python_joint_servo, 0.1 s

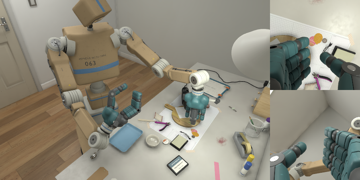R joints 55 6 40 141 -97 54, 608 20 1106, -25 72 65, 46 68 -57, 43, tips 0 -36 180, 43 33 184, 14 33 184, -14 33 184, -43 33 184. L joints 59 30 54 23 -107 129, 704 385 861, 9 4 -99, 65 -76 3, 25, tips 0 26 180, 43 -24 183, 14 -24 183, -14 -24 183, -43 -24 183. Torso joints 418. Camera 1215 -252 1605, -72 36 -59, 44 90 0
right.servo_j([0.967, 0.102, 0.699, 2.458, -1.695, 0.951])
right.gripper.move(0.043)
right.move_thumb(0.000, -0.036, 0.180)
right.move_index(0.043, 0.033, 0.184)
right.move_middle(0.014, 0.033, 0.184)
right.move_ring(-0.014, 0.033, 0.184)
right.move_little(-0.043, 0.033, 0.184)
left.servo_j([1.033, 0.521, 0.950, 0.406, -1.861, 2.260])
left.gripper.move(0.025)
left.move_thumb(0.000, 0.026, 0.180)
left.move_index(0.043, -0.024, 0.183)
left.move_middle(0.014, -0.024, 0.183)
left.move_ring(-0.014, -0.024, 0.183)
left.move_little(-0.043, -0.024, 0.183)
torso.move(0.418)

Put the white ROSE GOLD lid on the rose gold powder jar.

left.servo_j([1.073, 0.438, 0.912, 0.368, -1.875, 2.431])
left.gripper.move(0.026)
left.move_thumb(0.000, 0.028, 0.181)
